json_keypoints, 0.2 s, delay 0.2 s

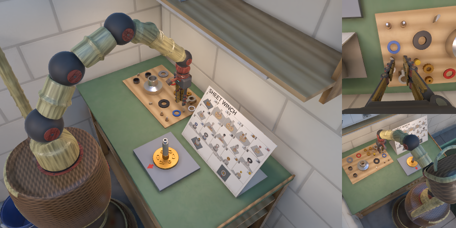R 694 157 73, 0 1 -100, -8 100 1, 26. Base. Camera 128 -777 1104, 33 61 -72, 88 -47 0
{"arm": {"points": [693.2, 155.7, 193.3, 695.4, 133.7, 73.1, 691.8, 179.5, 73.5]}, "base": [0.0, 0.0, 0.000]}

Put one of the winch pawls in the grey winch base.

{"arm": {"points": [691.8, 147.6, 194.2, 707.4, 131.2, 74.1, 676.9, 165.6, 74.2]}}
